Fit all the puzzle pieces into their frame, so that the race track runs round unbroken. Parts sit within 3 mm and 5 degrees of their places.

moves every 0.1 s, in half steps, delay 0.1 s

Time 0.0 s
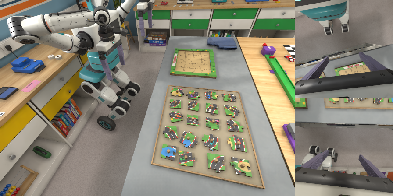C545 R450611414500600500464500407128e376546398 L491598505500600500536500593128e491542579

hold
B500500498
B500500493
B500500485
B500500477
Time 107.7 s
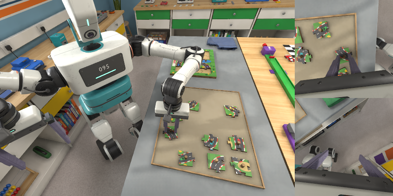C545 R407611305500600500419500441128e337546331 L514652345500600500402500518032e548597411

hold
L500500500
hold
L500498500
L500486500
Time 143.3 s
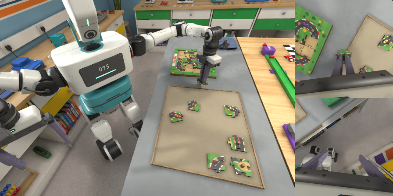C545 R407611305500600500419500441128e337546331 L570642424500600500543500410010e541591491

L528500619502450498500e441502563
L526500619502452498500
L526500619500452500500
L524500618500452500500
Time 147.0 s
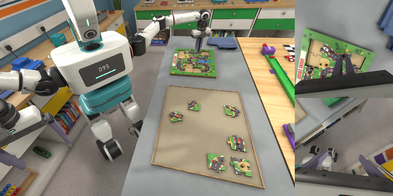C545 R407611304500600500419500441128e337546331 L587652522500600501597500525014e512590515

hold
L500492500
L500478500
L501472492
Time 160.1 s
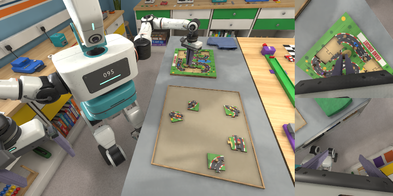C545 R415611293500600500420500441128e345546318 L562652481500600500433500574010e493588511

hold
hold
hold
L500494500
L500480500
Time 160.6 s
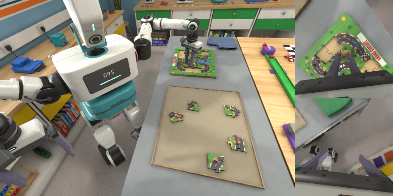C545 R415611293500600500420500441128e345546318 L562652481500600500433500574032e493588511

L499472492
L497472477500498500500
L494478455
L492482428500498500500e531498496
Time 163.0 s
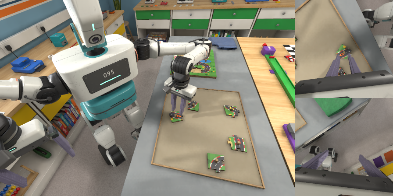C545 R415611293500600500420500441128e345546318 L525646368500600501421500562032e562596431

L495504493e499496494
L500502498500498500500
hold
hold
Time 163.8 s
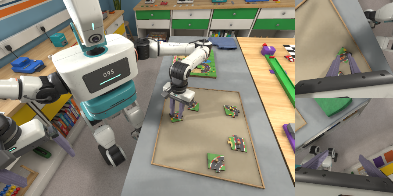C545 R415611293500600500420500441128e345546318 L523651367500600500421500561032e562597429

L500510500
L500502500
hold
hold
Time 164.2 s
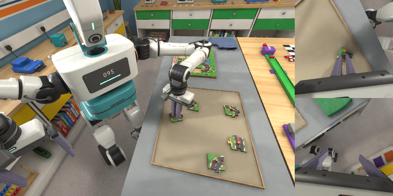C545 R415611293500600500420500441128e345546318 L523653367500600499421501561011e562598430

hold
L500498500
L500486500
L502472502
L507466509500502500500
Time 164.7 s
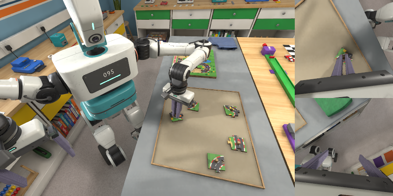C545 R415611293500600500420500441128e345546318 L523651367500600499421501561010e562598430

L515466522502504500500
L527470542502506500500
L540476560500508500500
L556484580500510500500
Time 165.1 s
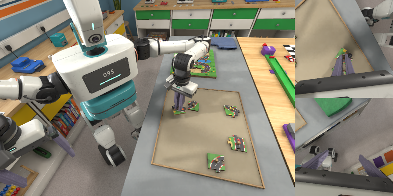C545 R415611293500600500420500441128e345546318 L528644373500600500423500564010e562595436

L566492596502512500500
L569496600502512500500
L567498602502514500500
L560500605502514498500
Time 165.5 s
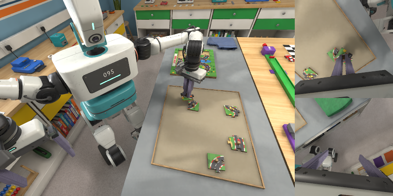C545 R415611293500600500420500441128e345546318 L542642394500600499429500571010e557593463

L556500610500514498500
L549500612500514500500e415488604
L547500613502512500500e416494583
L547500613502512498500e418498568
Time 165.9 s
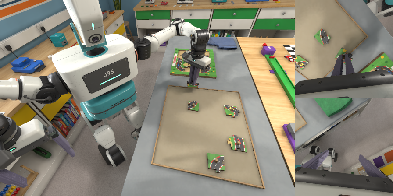C545 R415611293500600500420500441128e345546318 L553642416500600499436501577010e540589489

L547500613502514498500
L547500611502514500500
L548500609502514500500
L543504601502512498500
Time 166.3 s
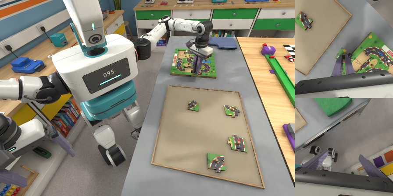C545 R415611293500600500420500441128e345546318 L565642444499600499445500584010e522588502

L535508585502510498500e463504517
L526514562502508498500
L519520541502506498500
L511524522
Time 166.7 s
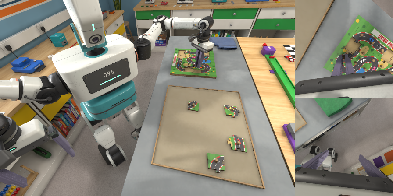C545 R415611293500600500420500441128e345546318 L572645461500600500451500587010e513588506

L505524509500502500500
L502518502
L500512500
hold
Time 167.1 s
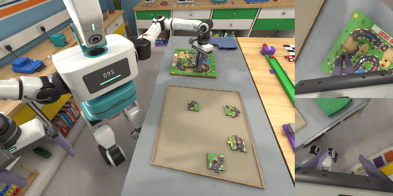C545 R415611293500600500420500441128e345546318 L573649463500600500452500588010e512588507

L500502500
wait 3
L500500498
L498502498500498500500
L498504498
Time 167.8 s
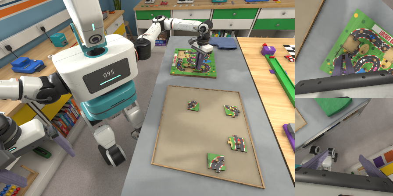C545 R415611293500600500420500441128e345546318 L573650463500600500452500588010e512588507

L500508500
L500512500
L500514500
L500510500
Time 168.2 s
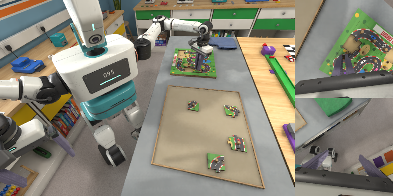C545 R415611293500600500420500441128e345546318 L573651463500600500452500588010e512588507

L500504500
hold
hold
L500502500500500500522
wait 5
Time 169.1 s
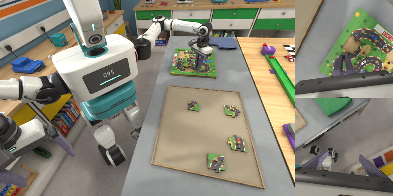C545 R415611293500600500420500441128e345546318 L573653463500600500452500588010e512588507

hold
hold
L500492500
L500478500
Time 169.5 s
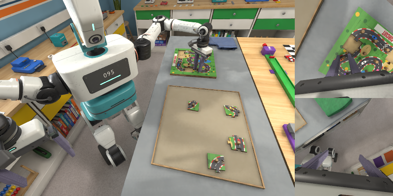C545 R415611293500600500420500441128e345546318 L573653463500600500452500588032e512588507

L499472492500496500500e508504497
L497472477500490500500
L494476453500478500500
L492480426502466500500
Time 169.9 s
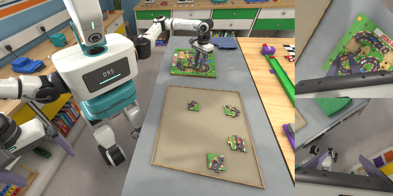C545 R415611293500600500420500441128e345545318 L572647459500600500446500584032e513589506

L489486402500456500500
L487492385500448500500
L486494379500444500500e582508448
L487498375498444500500e586514435
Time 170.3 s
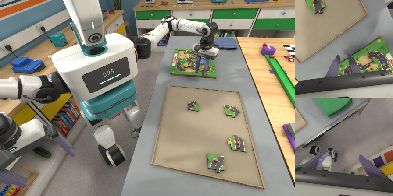C545 R415611293500600500420500441128e345545318 L570644436500600501421500561032e526587500

L487500375498442500500
L486500377498442502500
L486500377498442500500
L486500377500442500500
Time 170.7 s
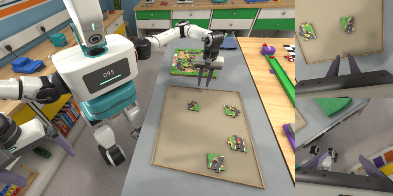C545 R415611293500600500420500441128e345546318 L567644409500600500402500521032e546590482

L487500375498442500500
L487500375498444500500e548508385
L487500375498444500500
L487500375498442498500
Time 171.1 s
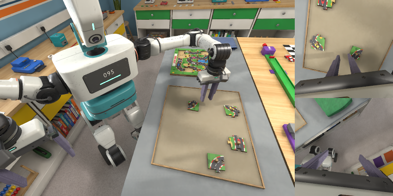C545 R415611293500600500420500441128e345546318 L564644384499600501401499483032e559594457

L487500375498442498500
L486500377498444500500
L486500377498444500500
L487500375498442498500
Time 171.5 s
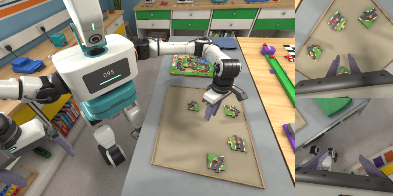C545 R415611293500600500420500441128e345546318 L560644353499600501421500438032e562595429

L487500375498442498500
L489502375498444500500
L490502384498448500500
L491506400498454498500
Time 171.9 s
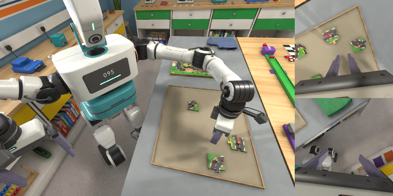C545 R415611293500600500420500441128e345546318 L557644329499600501450500413032e555593401

L494510423498464498500
L497510445498474498500
L501510466498484498500
L500508482498492498500
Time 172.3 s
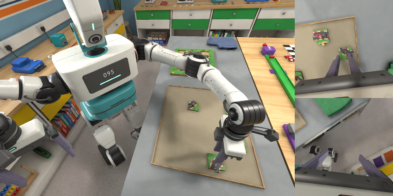C545 R415611293500600500420500441128e345546318 L555646310500600501478501402032e543591383

L501504492
L502502498498500500500
hold
hold
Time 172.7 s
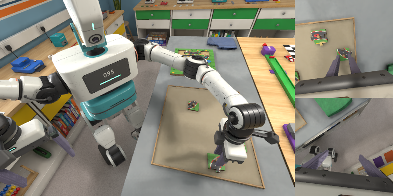C545 R415611293500600500420500441128e345546318 L555646309500600500480500402032e541591381

hold
L500518502
L499534504
L502532502
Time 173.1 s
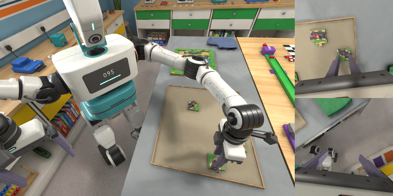C545 R415611293500600500420500441128e345546318 L555649309500600500480500402032e542592382

L502520500500498500468
L500510500
L500502500500500500500
hold
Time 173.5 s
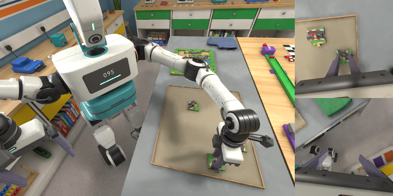C545 R415611293500600500420500441128e345546318 L555653309500600500481500402032e543595383

hold
hold
hold
hold
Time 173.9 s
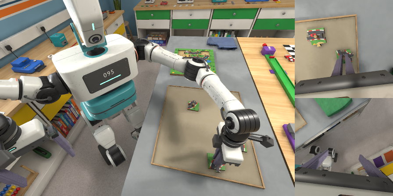C545 R415611293500600500420500441128e345546318 L555653309500600500481500402010e543595383

L500498500
L500486500
L500472502
L503464510500502500500
L509466523500506500500
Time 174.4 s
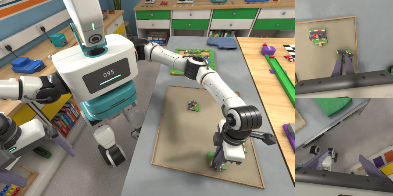C545 R415611293500600500420500441128e345546318 L555649309500600500481500402010e543593383

L520470545500512500500
L527476568500516502500
L534484589502520502500
L540492606502524500500
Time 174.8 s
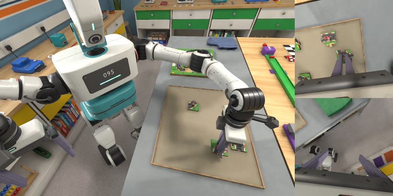C545 R415611293500600500420500441128e345546318 L560643321500600499471499404010e550591392

L541498613502524500500
L539500614502526502500
L539500614502526502500
L537500614502526502500
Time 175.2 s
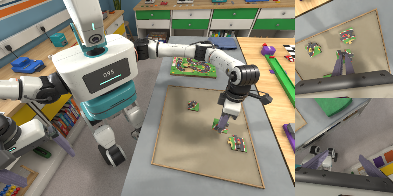C545 R415611293500600500420500441128e345546318 L569642346500600499453500412010e560593416

L537500614502526500500
L535502614502524500500
L533500613500524500500
L533498615500526500500
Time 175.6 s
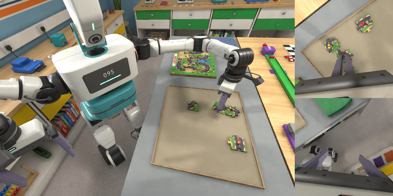C545 R415611293500600500420500441128e345546318 L578642372500600500436500423010e562594440

L531500617502526500500
L531500615502526500500
L529500615502526502500
L527500617502526502500
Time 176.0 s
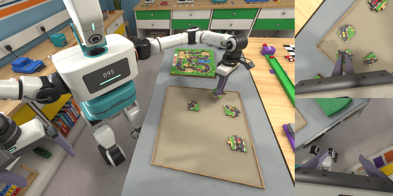C545 R415611293500600500420500441128e345546318 L585642398500600499422500437010e557593463

L527500617502526500500
L525500616500526498500
L525500616500526500500
L522500618502526500500
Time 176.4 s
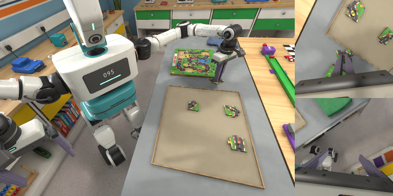C545 R415611293500600500420500441128e345546318 L590642424500600499411500454010e547591481

L520500618502526500500e453496550
L520500618500526500500e456500542
L518500618500526500500e461498535
L516500619502526498500e461496531
